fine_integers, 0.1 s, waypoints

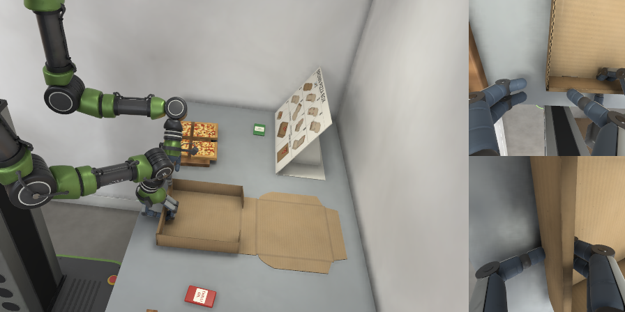R 412 40 821, 37 0 -93, 93 1 37, 3, tips 0 -9 126, 12 10 130, -12 11 130. L 408 172 886, 0 -6 -100, 0 -100 6, 59, tips 0 39 137, 12 -37 138, -12 -37 138. Base. Camera 599 -809 1828, 1 77 -64, 99 6 9
41158,3972,82099,20026,20213,3931,259,0,-922,12589,1152,1039,13032,-1151,1055,13007,40814,17231,88627,30849,-2,-55,5882,0,3861,13700,1151,-3732,13757,-1152,-3731,13781,0,0,0

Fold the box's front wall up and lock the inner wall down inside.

40900,4035,82148,20082,20154,3973,15,0,385,11928,1151,-490,11924,-1151,-458,11900,40793,17251,88616,30852,-8,-50,5876,0,3834,13696,1151,-3684,13725,-1151,-3739,13773,44,29,3
